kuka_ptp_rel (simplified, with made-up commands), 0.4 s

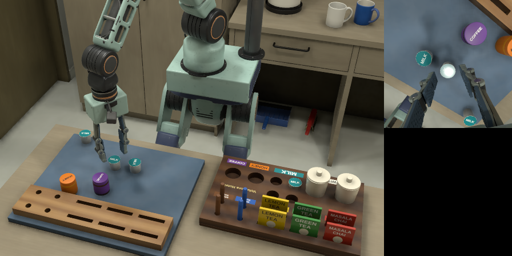R joints 22 25 3 114 -1 41 -68, 442 -142 83, 0 1 -100, 77 -64 -1, 51. Torso joints 338. Base. Camera 1372 365 965, -76 -23 -61, -29 96 0

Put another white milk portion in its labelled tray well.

PTP_REL {A1 -0.13, A2 1.49, A3 -0.04, A4 0.38, A5 -0.14, A6 -1.87, A7 0.20}
